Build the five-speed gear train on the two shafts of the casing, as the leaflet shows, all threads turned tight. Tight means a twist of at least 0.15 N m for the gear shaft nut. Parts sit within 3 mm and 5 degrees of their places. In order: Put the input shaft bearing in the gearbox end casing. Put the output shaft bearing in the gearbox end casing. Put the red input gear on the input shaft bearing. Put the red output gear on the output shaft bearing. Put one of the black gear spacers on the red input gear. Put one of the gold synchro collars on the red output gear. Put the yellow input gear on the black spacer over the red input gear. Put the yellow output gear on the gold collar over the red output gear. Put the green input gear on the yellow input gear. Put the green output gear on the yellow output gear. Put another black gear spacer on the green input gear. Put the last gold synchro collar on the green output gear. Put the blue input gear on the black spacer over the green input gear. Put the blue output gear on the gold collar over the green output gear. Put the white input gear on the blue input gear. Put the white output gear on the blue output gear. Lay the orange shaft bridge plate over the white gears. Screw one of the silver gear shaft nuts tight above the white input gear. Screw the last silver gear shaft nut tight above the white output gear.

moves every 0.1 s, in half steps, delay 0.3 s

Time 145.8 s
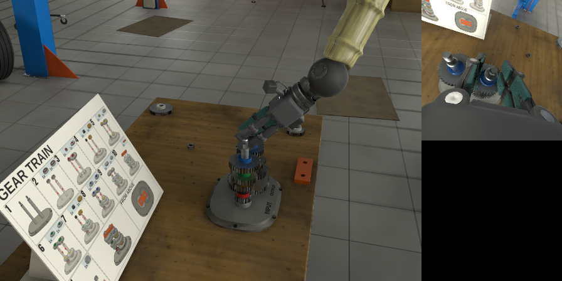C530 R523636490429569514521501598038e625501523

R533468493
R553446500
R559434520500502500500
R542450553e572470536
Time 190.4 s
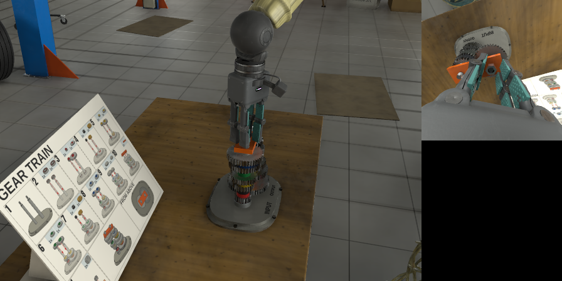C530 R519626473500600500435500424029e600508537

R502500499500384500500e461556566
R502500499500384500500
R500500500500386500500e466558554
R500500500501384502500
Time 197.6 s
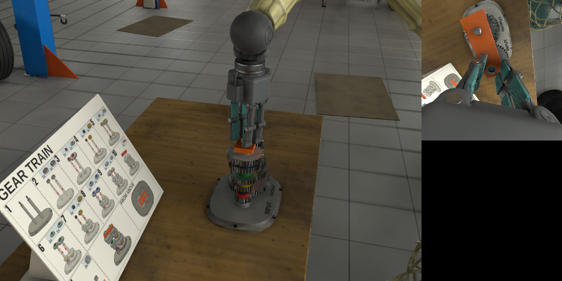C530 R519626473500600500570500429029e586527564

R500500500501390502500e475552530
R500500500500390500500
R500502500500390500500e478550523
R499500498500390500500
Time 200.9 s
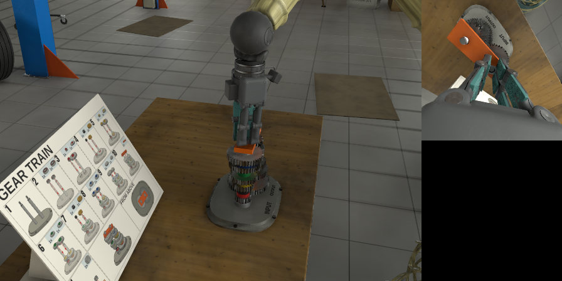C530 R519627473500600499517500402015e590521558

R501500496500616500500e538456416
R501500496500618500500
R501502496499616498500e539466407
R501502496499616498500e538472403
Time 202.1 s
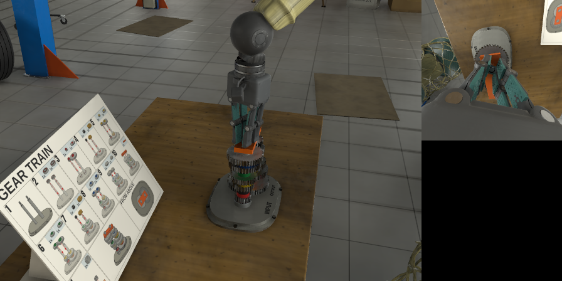C530 R519626473500600500426500567015e613500505

hold
hold
hold
R500498500500472500500e488500531
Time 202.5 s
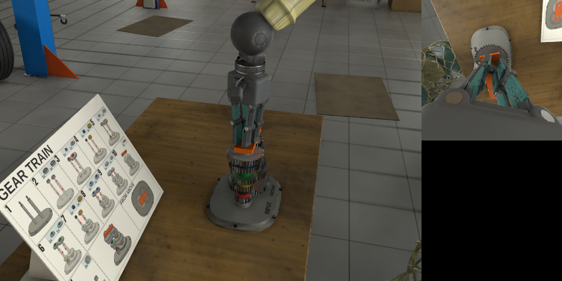C530 R519626473500600500427500569015e613500504

R500498500500428500500
R501500502500396500500e464510596
R501502502500384500500
R500500500500382500500e459524602
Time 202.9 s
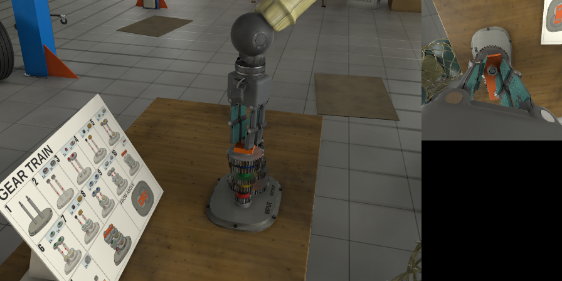C530 R519627472500600500422500562029e612500506

R499498498500382500500
R500498500501384502500e459536595
R501500502501384502500
R500500500500384500500e460546585
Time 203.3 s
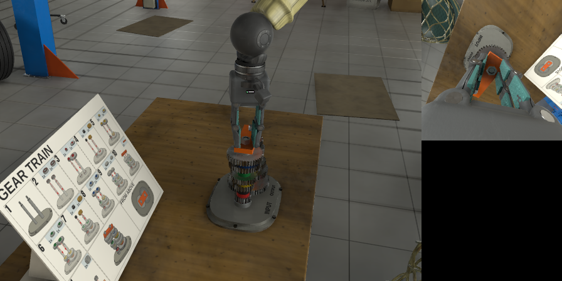C530 R519627473500600500401500485029e604504526

R500500500500386500500
R500500500500384500500e461554574
R502500499500384500500
R500500500500384500500e462558561
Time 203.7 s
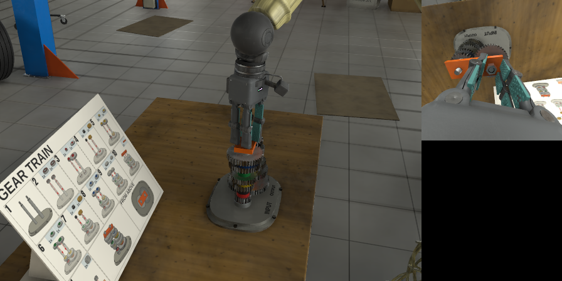C530 R519627473500600500448500415029e596512545

R500500500501384502500
R500502500501384502500e467556549
R502500499500388500500
R500500500500390500500e471554538
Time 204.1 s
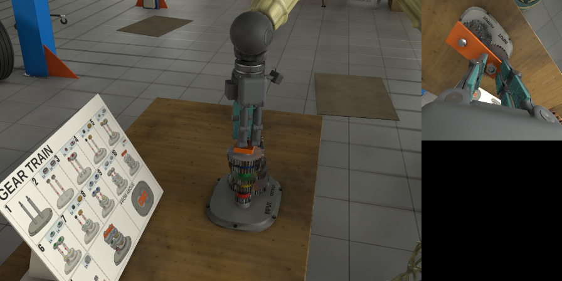C530 R519627473500600500532500405029e588523560

R500500500501388502500
R500500500501388502500e474554531
R502500499500388500500
R500502500500390500500e478550523
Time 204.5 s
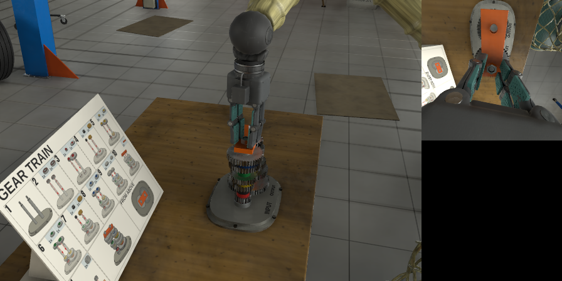C530 R519627473500600500592500461029e582535570

R500502500501390502500
R501500498501390502500e480546518
R502498499500392500500
R500502500500398500500e483542513
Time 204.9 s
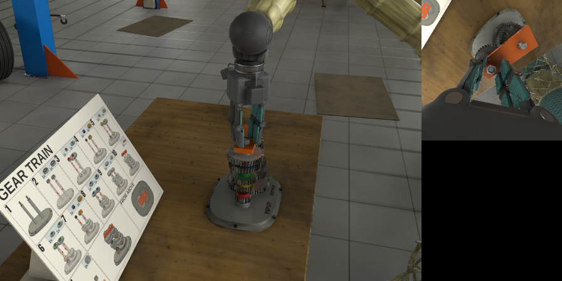C530 R519627473500600500591500542029e577546576

R500502500500434500500
R500500500500474500500
hold
hold
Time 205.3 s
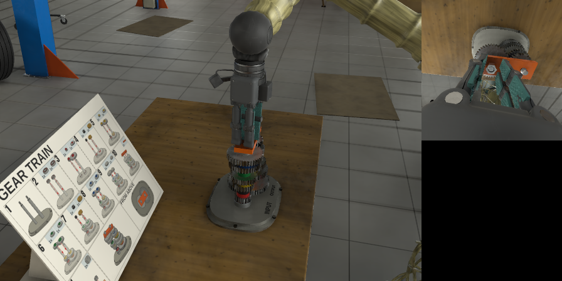C530 R519627473500600500533500594029e573555579

R499500498500502500478
hold
hold
hold
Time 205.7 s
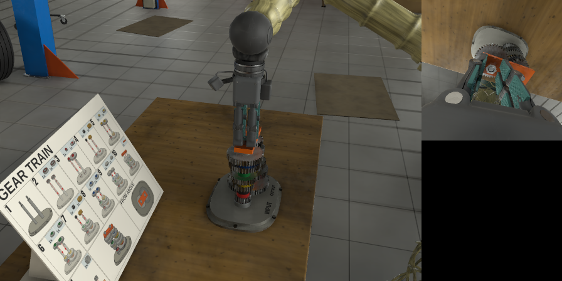C530 R519627473500600500522500598029e572556580

R500500500500504500500
R500500500500540500500e505488496
R502500499500580500500
R502500499500602500500e515462487
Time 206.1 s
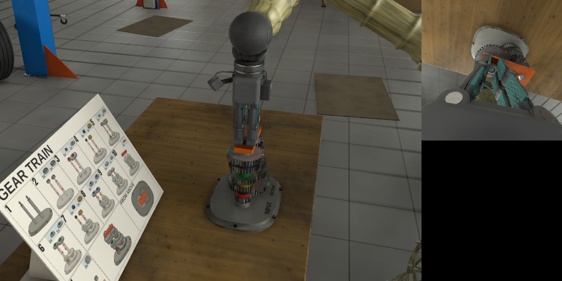C530 R519627472500600500522500597015e572556580

R502500499499606498500
R500500500499608498500e517458480
R502500499501608498500
R502500499501610498500e520454475
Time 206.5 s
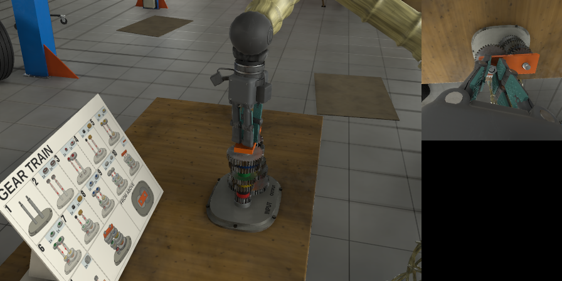C530 R519627473500600500566500576015e574551578

R502500499501612498500
R502500499499612498500e522452469
R501500498499612498500
R501500498501612498500e524450462
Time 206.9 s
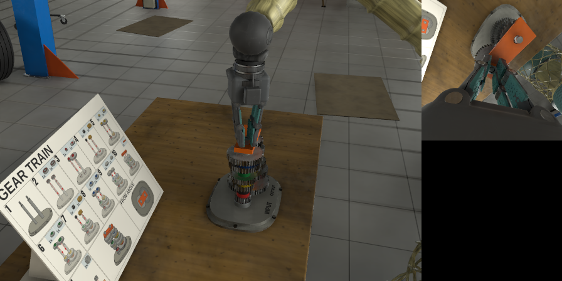C530 R519627473500600500600500504015e579541573

R501500498501612498500
R501500498499614498500e530446452
R501500498500618500500e532446445
R501500498499616498500
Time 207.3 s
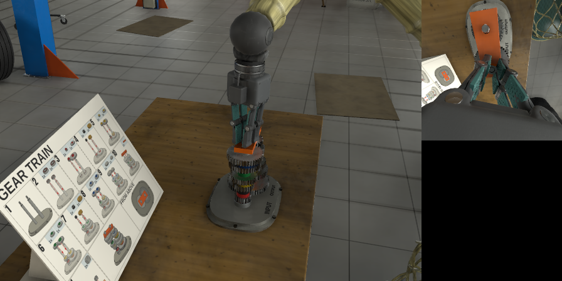C530 R519627473500600500570500428015e584530566

R501500498499614498500e537448433
R501500496501616498500e536450425
R501500496501616498500
R501500496502616499500e540456415
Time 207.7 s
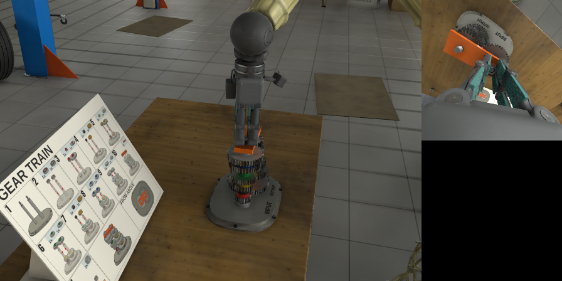C530 R519627473500600499491499400015e591518555

R501500496502616499500
R501500496500616500500
R501502496500616500500e538470403
R501502496500616500500
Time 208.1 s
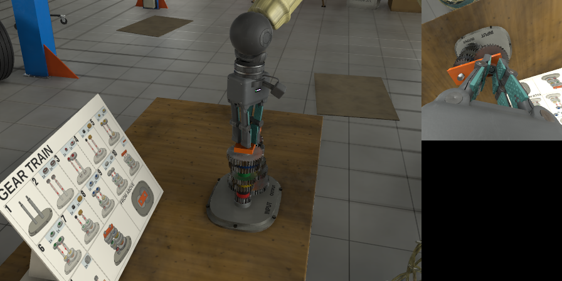C530 R519627473500600500418500443015e599508539

R501502496499616498500e535484400
R501502496499602498500
R501502496502556499500
R501502496502518499500
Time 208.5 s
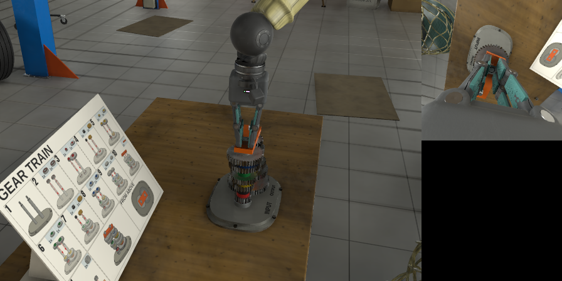C530 R519627473500600500404500526015e608502518

hold
hold
R501502496500498500514
hold
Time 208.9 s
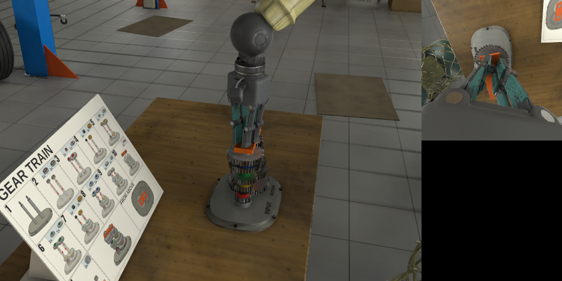C530 R519627473500600500427500568015e612500505

hold
hold
R500498500500486500500
R500498500500444500500e480504558
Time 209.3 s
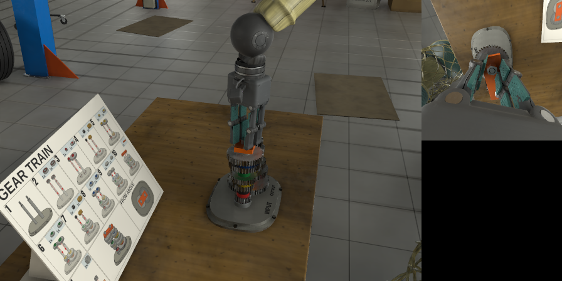C530 R519627473500600500427500568029e612500505

R500500500500406500500
R499500502500390500500e463516601
R500500500500388500500
R502498499500390500500e463526594
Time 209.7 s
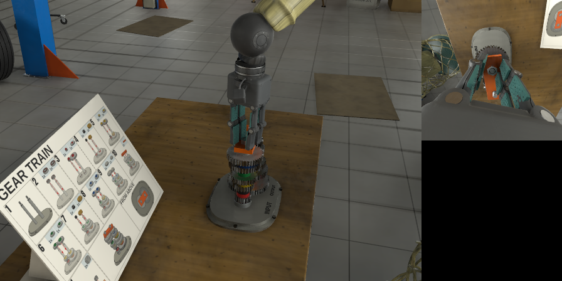C530 R519627472500600501416500554029e611501510

R500500500500390500500
R501500502500388500500e461538587
R500500500500390500500
R500500500500390500500e462546578
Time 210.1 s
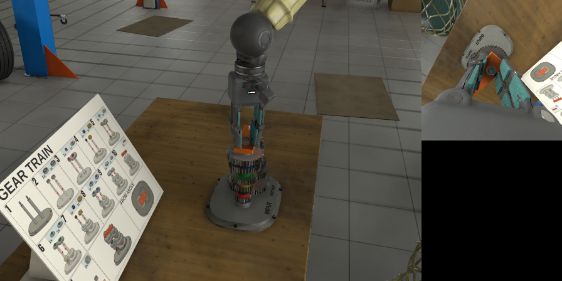C530 R519627472500600500403500474029e603505531

R500500500500390500500
R500500500500388500500e462552570
R500500500501388502500
R500500500501388502500e467554558
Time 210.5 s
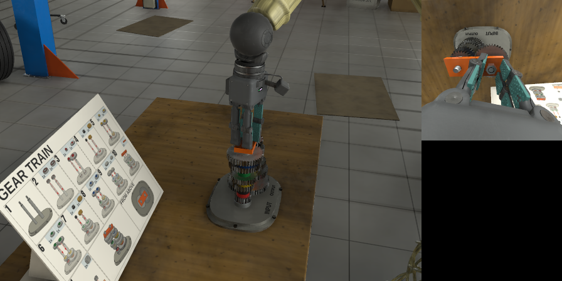C530 R519627472500600500454500411029e594514548

R502500499500388500500
R500502500500388500500e468556547
R500502500500388500500
R500500500500390500500e473554537
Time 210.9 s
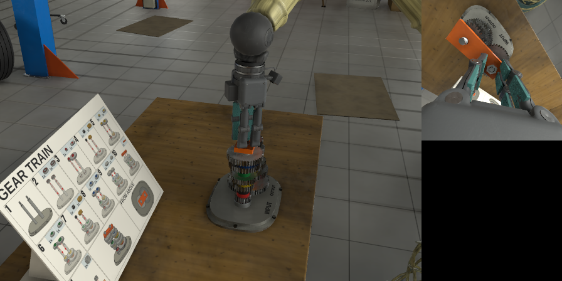C530 R519627473499600500536501407029e587525561

R502500499500388500500
R500500500500388500500e475552530
R500500500501402502500
R500500500500444500500
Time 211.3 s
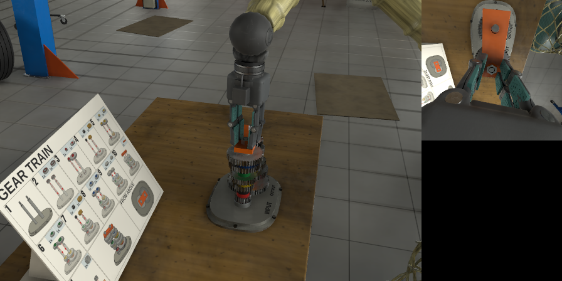C530 R519627473500600500593500464029e581536570

R502500499500482500500
hold
hold
R499500498500502500478
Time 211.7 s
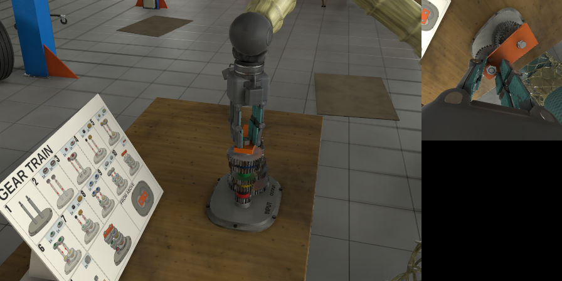C530 R519627473500600500596500529029e577544575

hold
R502500499500500500500
hold
R500500500500514500500e500500500
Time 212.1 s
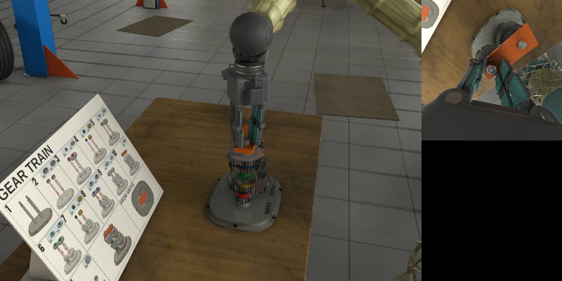C530 R519627473500600500596500530028e577544575

R502500499500554500500
R502500499499592498500e517462478
R502500499499608498500e521454473
R501500498499612498500e524452468
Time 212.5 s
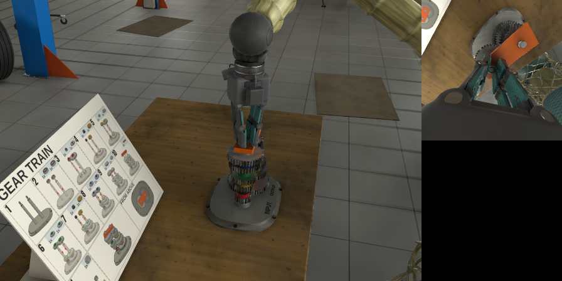C530 R519627473500600500597500526015e577544575

R501500498501614498500
R501500498501614498500e527446459
R501500498499618498500
R501500498499616498500e531446449
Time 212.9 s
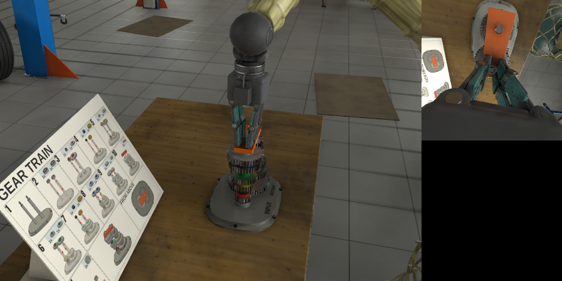C530 R519627473500600499588500453015e582535570

R501500498501614498500e532448445
R501500498501614498500
R501500498500616500500e536448431
R501500496500618500500
